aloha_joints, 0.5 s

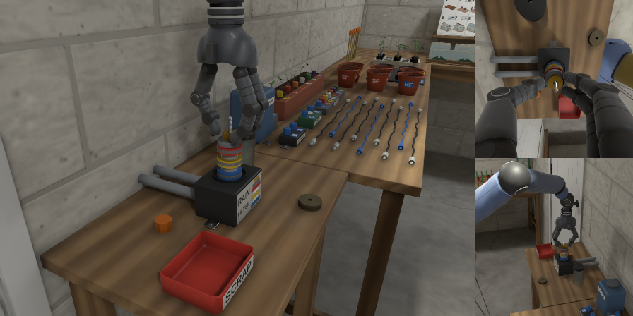R joints 132 11 -121 104 -59 36 -10, 701 55 173, -3 0 -100, -98 -20 3, 32, tips 0 -28 176, 15 27 178, -15 26 178. Torso joints 516. Camera 272 492 398, 61 -67 -42, -73 -68 2
[2.297, 0.192, -2.116, 1.810, -1.032, 0.626, -0.183, 0.21, 0.000, -0.028, 0.176, 0.015, 0.027, 0.178, -0.015, 0.026, 0.178, 0.516]

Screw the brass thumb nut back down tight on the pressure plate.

[2.399, 0.119, -2.246, 1.836, -0.868, 0.662, -1.129, 0.21, 0.000, -0.028, 0.176, 0.015, 0.026, 0.178, -0.015, 0.025, 0.178, 0.515]
